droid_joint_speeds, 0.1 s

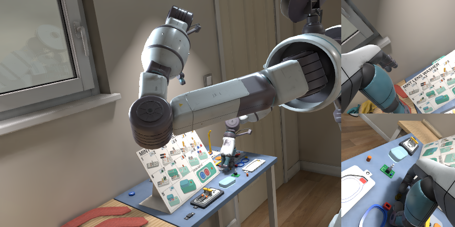R joints 81 48 -100 96 110 -41 -74, 567 -120 -1, 5 6 -100, -19 98 5, 13, tips 24 35 133, 26 82 135, 9 54 93. L joints 86 61 -34 131 74 -109 55, 536 272 560, 0 0 -100, -100 0 0, 119, tips 22 14 152, 30 -130 154, 6 -130 154. Torso joints 533. Base. Camera -348 1169 740, 69 -69 -24, -72 -68 -14

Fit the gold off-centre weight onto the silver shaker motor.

[0.02, 0.03, 0.00, 0.06, -0.03, 0.00, 0.05, 0.90, 0.001, 0.005, 0.014, 0.005, -0.016, 0.009, 0.000, 0.000, 0.000, 0.00, 0.00, 0.00, 0.00, 0.00, 0.00, 0.00, 0.00, 0.000, 0.000, 0.000, 0.000, 0.000, 0.000, 0.000, 0.000, 0.000, 0.000, 0.000, 0.000, 0.00]
